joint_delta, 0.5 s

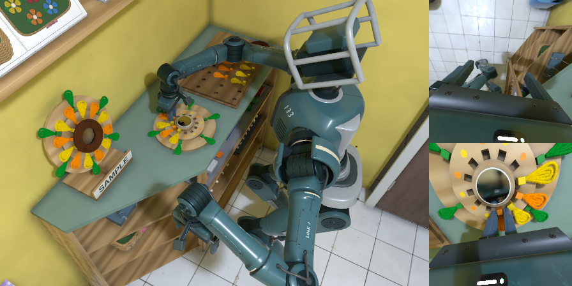R joints 85 15 -81 71 -97 95 -114, 540 -50 840, 1 1 -100, 17 99 1, 15. L joints 146 96 -122 117 -83 113 -90, 309 445 935, 0 -1 -100, 91 -40 0, 110. Torso joints 267. Base. Camera 192 827 1840, 12 -61 -78, -97 -23 3

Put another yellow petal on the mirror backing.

R517500508500512517501503 B500500500
